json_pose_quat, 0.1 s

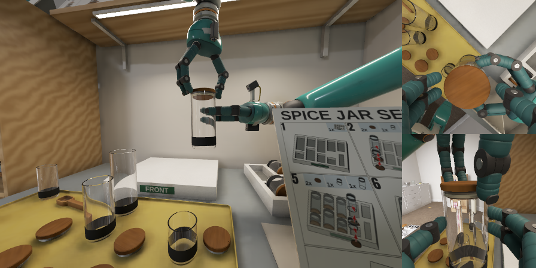R 516 -79 264, 0 100 0, 100 0 0, 51, tips 0 -37 145, 12 31 146, -12 30 146. L 516 -68 317, 0 3 -100, 40 -92 -2, 71, tips 0 44 145, 12 -44 147, -12 -44 147. Base. Camera 188 -13 237, 99 -14 -8, -14 -99 0
{"right": {"position": [0.516, -0.079, 0.264], "rotation": [0.501, -0.502, -0.498, -0.500], "gripper": 0.051, "thumb": [0.000, -0.037, 0.145], "index": [0.012, 0.031, 0.146], "middle": [-0.012, 0.030, 0.146]}, "left": {"position": [0.516, -0.068, 0.317], "rotation": [0.014, -0.979, -0.204, -0.004], "gripper": 0.071, "thumb": [0.000, 0.044, 0.145], "index": [0.012, -0.044, 0.147], "middle": [-0.012, -0.044, 0.147]}, "base": [0.000, 0.000, 0.000]}

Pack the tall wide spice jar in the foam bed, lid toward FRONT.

{"right": {"position": [0.517, -0.079, 0.264], "gripper": 0.036, "thumb": [0.000, 0.003, 0.130], "index": [0.012, -0.003, 0.134], "middle": [-0.012, -0.004, 0.133]}, "left": {"position": [0.516, -0.068, 0.321], "gripper": 0.072, "thumb": [0.000, 0.045, 0.146]}}
